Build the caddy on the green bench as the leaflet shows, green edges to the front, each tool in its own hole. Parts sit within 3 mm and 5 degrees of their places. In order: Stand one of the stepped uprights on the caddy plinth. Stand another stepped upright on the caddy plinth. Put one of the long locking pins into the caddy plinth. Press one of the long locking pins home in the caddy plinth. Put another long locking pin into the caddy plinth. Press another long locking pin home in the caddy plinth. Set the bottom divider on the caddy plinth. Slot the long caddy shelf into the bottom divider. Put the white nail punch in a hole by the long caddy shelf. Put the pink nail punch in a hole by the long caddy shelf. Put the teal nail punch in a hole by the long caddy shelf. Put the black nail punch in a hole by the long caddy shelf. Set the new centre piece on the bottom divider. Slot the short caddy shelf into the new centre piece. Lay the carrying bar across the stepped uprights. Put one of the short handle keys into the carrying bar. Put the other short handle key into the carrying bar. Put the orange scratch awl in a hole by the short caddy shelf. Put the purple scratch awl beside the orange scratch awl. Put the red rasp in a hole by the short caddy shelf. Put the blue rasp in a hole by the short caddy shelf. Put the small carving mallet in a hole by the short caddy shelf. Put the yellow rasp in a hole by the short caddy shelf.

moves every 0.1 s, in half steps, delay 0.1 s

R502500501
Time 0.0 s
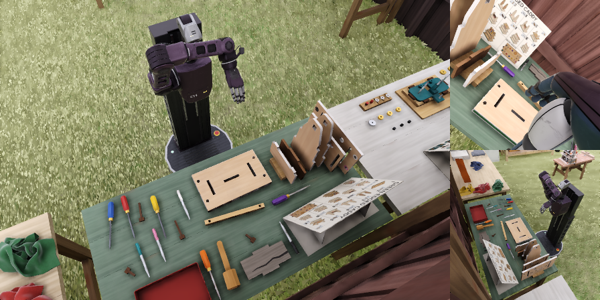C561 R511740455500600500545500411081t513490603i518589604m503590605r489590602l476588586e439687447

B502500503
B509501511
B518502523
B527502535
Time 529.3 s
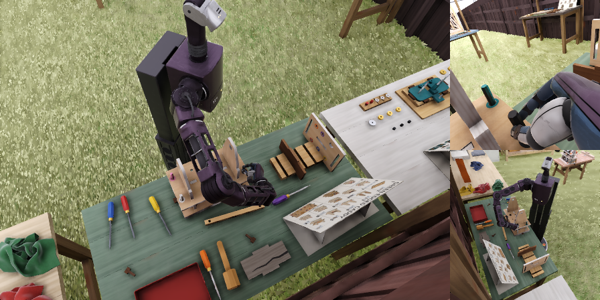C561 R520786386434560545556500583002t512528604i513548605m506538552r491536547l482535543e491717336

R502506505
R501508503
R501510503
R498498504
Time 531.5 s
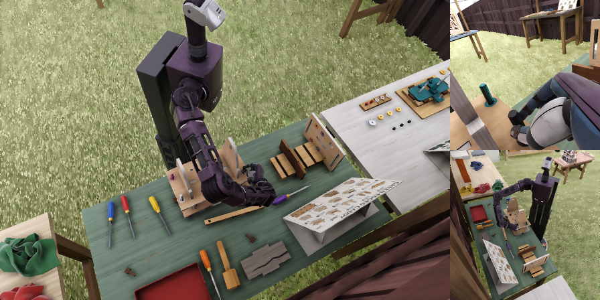C561 R521787386434560546556499583002t513528604i513548605m506538552r491536547l482535543e492717336

R499498502500500500500
hold
hold
hold
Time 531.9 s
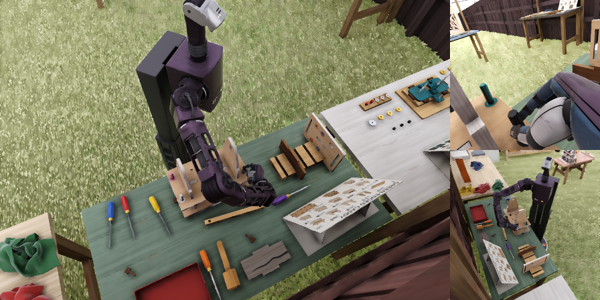C561 R521787386434560545556499583002t512528604i513548605m506538552r491536547l482535543e492717336

hold
R499494502498500499500
R499492502
hold
R501496503
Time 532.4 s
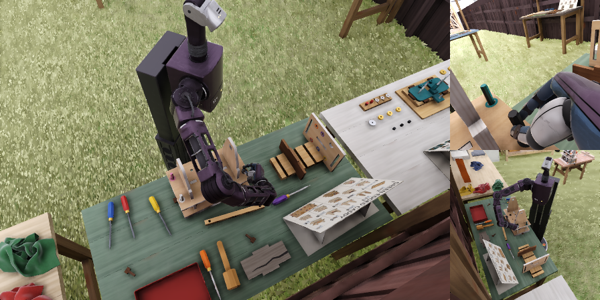C561 R521786386434561545556499583002t512528604i513548605m506538552r491536547l482535543e491717336

hold
hold
hold
R498500504
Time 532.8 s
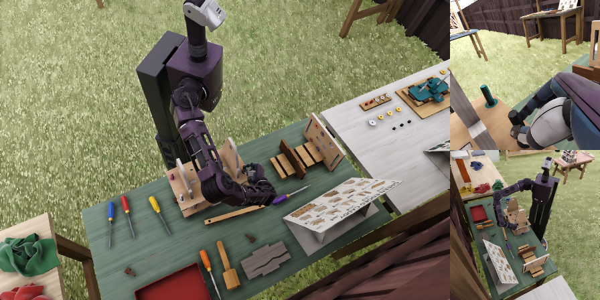C561 R521786386434561545556499583002t512528604i513548605m506538552r491536547l482535543e491716336

R496502507
R496506507
R497508505499500502500
R498508504
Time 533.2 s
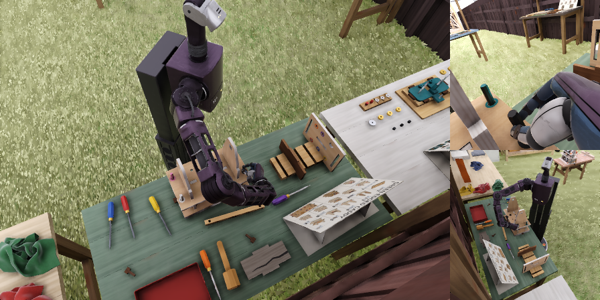C561 R520787387434560545556500583002t512528604i513548605m506538552r491536547l482535543e491717336

R499510502
R499498502t502517494i502487495
hold
hold
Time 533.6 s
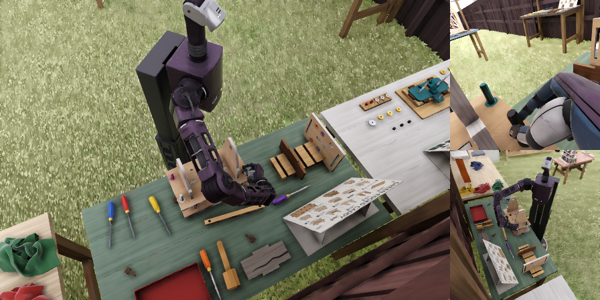C561 R520787387434560545556500583002t512529604i513548605m506538552r491536547l482535543e492717336

hold
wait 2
R498496504
R498492504
hold
